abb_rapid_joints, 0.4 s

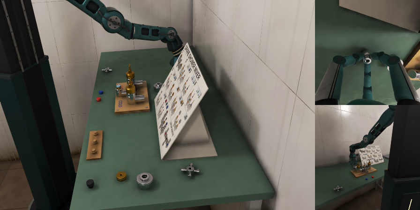R joints -43 39 36 -22 -49 -137, 475 339 880, -14 -2 -99, -97 -18 14, 23, tips 0 -21 153, 17 10 153, -17 10 153. Torso joints 827. Base. Camera 917 -925 1544, -35 79 -50, 93 38 -5
MoveAbsJ [-42.8,39.2,36.0,-21.6,-49.3,-137.4], vmax, fine, tool0;
g_MoveTo 23.3;
Set_thumb [0.0,-20.6,152.6];
Set_index [17.0,9.8,153.0];
Set_middle [-17.0,9.8,152.7];
Set_torso [827.2];
Set_base [0.0,0.0,0.0];

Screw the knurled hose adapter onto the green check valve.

MoveAbsJ [-42.8,39.4,35.6,-21.7,-49.1,-137.3], vmax, fine, tool0;
g_MoveTo 1.9;
Set_thumb [0.0,-7.7,147.9];
Set_index [1.7,0.5,145.6];
Set_middle [-2.5,0.9,145.6];
Set_base [-0.2,0.0,0.0];
